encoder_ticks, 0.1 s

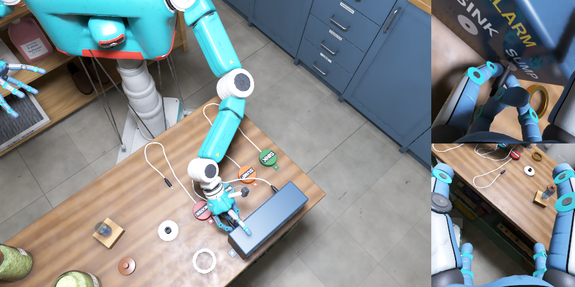R joints 38 54 -11 130 94 -71 111, 387 -143 328, 24 81 -54, 78 -49 -39, 126, tips 0 -73 123, 72 0 123, 0 72 123, -72 0 123. L joints 45 41 -40 64 16 -66 -102, 655 460 55, 55 45 -70, 46 54 71, 66, tips 0 97 106, 9 0 125, 0 17 79, -11 0 125. Torso joints 469. Base. Camera 885 437 1086, -44 -4 -90, -8 100 -1
2480,2661,1928,3532,3117,1240,3311,126,0,-73,123,72,0,123,0,72,123,-72,0,123,2565,2516,1597,2781,2228,1296,890,66,0,97,106,9,0,125,0,17,79,-11,0,125,469,0,0,2048

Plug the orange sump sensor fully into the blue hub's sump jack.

2481,2661,1927,3532,3117,1240,3310,126,0,-73,123,72,0,123,0,72,123,-72,0,123,2519,2539,1637,2824,2234,1369,939,66,0,98,106,-5,0,117,0,17,79,3,0,118,469,0,0,2048
